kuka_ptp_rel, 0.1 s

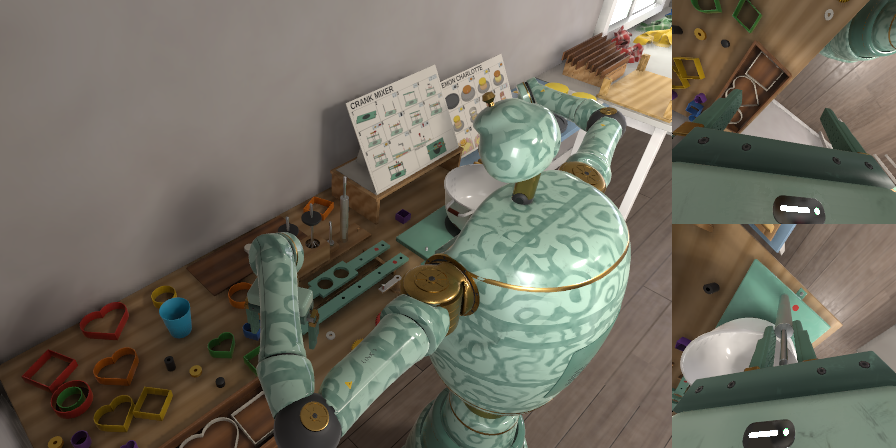R joints 110 80 -114 68 -114 99 -7, 407 -635 1015, 0 1 -100, -59 -80 -1, 25. L joints 91 103 -69 137 -122 126 -70, 256 415 1118, 0 1 -100, -86 -50 0, 110. Torso joints 372. Base. Camera -289 767 1943, 57 -51 -65, -67 -75 0

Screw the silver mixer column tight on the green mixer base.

R: PTP_REL {A1 -0.84, A2 0.25, A3 1.16, A4 0.27, A5 -0.51, A6 0.09, A7 11.92}
R: GRIP(0.2)
